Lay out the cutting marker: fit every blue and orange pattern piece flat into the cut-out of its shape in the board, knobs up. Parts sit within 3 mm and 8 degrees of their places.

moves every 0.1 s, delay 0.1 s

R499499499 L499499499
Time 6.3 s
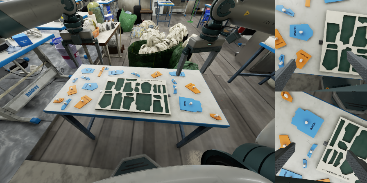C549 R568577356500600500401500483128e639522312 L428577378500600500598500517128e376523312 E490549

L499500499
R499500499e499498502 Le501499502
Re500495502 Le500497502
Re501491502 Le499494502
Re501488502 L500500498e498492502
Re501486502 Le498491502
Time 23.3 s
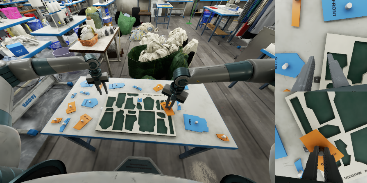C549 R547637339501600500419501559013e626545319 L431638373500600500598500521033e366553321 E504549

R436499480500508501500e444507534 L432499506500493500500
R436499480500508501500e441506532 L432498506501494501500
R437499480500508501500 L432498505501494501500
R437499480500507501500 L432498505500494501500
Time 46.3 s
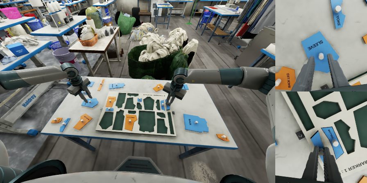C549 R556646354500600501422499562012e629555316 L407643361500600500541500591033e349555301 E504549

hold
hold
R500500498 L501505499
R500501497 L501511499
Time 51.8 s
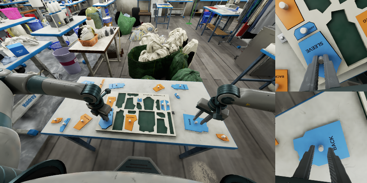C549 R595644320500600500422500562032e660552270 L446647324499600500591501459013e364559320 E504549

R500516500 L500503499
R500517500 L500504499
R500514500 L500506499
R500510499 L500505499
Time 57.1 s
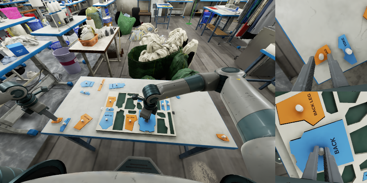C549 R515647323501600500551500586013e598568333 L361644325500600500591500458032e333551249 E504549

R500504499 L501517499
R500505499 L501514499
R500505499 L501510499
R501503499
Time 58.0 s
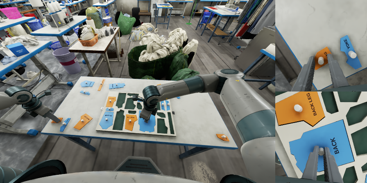C549 R515649323500600500552500585013e598570333 L362651325500600500591500458032e333551251 E504549

hold
R501499499 L501499499500500500500
R501494499 L500494499
R501485499 L500486499
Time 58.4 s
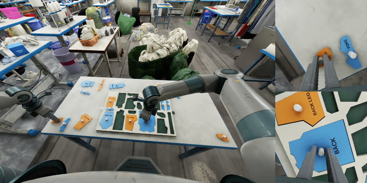C549 R515649323500600500552500585024e598570333 L362651325500600500591500458013e333551251 E504549

R502477500500499500508 L502477500500502500500
R503472501 L506469500500505500500
R507474504500498500500 L514468501500509500500
R512480508500498500500 L524471504500514500500
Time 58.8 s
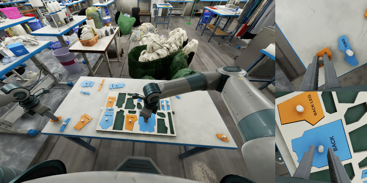C549 R515644323500600500551500586032e599567333 L362645325500600500590500456013e333551249 E504549

R518488513500498500500 L537479506500517500500
R524493518500497500500 L549486509500519500500
R528496522500497500500 L559492511500520500500
R531498525500497500500 L566496512500520500500e508500554
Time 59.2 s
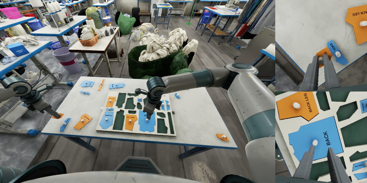C549 R520639327500600500549500587032e604562332 L372638327500600500581500441013e333550254 E504549

R533499525500497500500 L570498512500520500500e512499561
R534500526500497500500 L571498512500520500500e516497565
R534500526500497500500 L571499512500520500500
R534499526500497500500 L571498512500520500500
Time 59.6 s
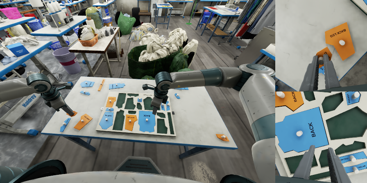C549 R530639336500600500546500589032e613560327 L394637331499600500566501424013e336551272 E504549

R534499526501497500500 L571499512500520499500
R534499527501497500500e522491486 L571499512500520499500
R534499526501497500500e519492487 L571499512500520499500
R534499526500497500500 L572499512500520500500e546500569
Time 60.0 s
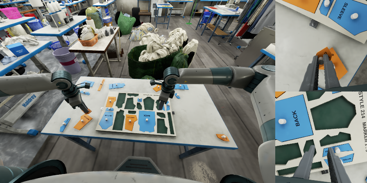C549 R541638345500600500543500590032e621558322 L417637336499600500547501412013e345550294 E504549

R534499526500497500500 L572499513500520500500e551499567
R533499527500497500500 L572499513500520500500e554499563
R534499527501497500500 L571499512500520499500e559500558
R533499526501497500500 L571499512500520499500
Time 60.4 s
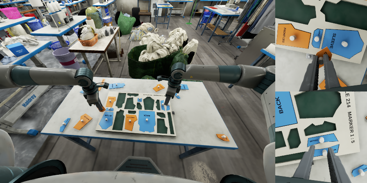C549 R551638353500600499540501592032e627556317 L440637340499600500525500403013e361550316 E504549

R534499526501497500500 L571499512500520499500
R533499526500497500500 L571499512500520499500
R533499526500497500500 L571499512501520500500
R533499526500497500500 L570499513501520500500
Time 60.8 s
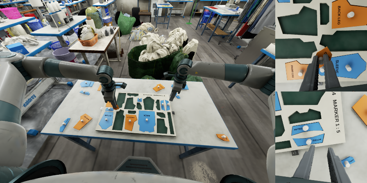C549 R562638362500600500536501593032e631555314 L463637345499600500503500400013e381550333 E504549

R532499525501497500500 L569500513501521499500e566501530
R531499525501497499500 L566501512500520499500
R528500522501497499500 L560505510500520499500
R524502519501497499500 L550510509501520499500
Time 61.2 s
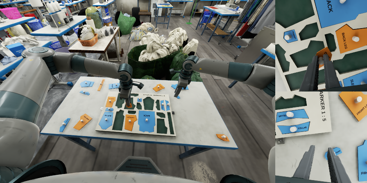C549 R573638371499600499533501594032e632555312 L485637349499600500479500402013e403551344 E504549

R518506514501497500500 L538515506501519499500
R512510509500497500500 L525518504501516499500
R506511505 L515519502500512500500
R502511502 L507516501
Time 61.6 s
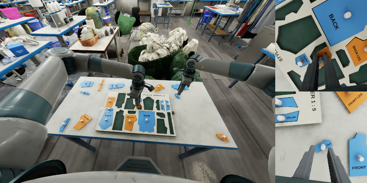C549 R580640377500600500530500595032e632556312 L500642352499600500459500409013e417554348 E504549

R500508500 L502511500
L500506499
hold
hold
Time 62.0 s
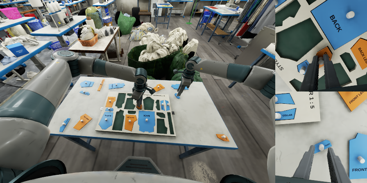C549 R580644377500600499529501596032e632558312 L502646352499600500454499411013e420557348 E504549

R499499499
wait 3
R498498499 L498499499
R497498499 L497499499
hold
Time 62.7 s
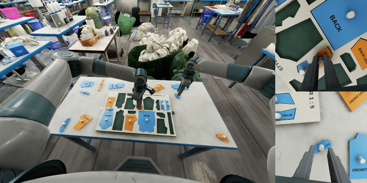C549 R580644377500600499529501596032e632558312 L502647352499600500454499411013e420558348 E504549

hold
hold
hold
R499505499 L499500499
R499511500501500500500 L499501499501500499500
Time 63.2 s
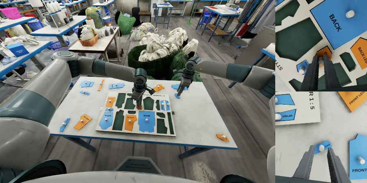C549 R580644377500600499529501596032e632558312 L501647352499600500454499411013e419558348 E504549

R500516500 L499503499
R500517500 L499504499
R499514499 L499505499
R499510499 L499505499
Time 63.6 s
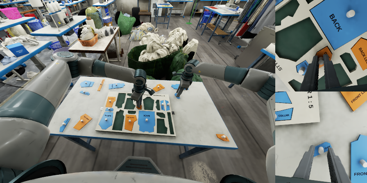C549 R580649378500600500529500596032e631560312 L501648352500600501454500411013e419558348 E504549

hold
hold
hold
hold
R499499499500500500468 L499500499500500500511
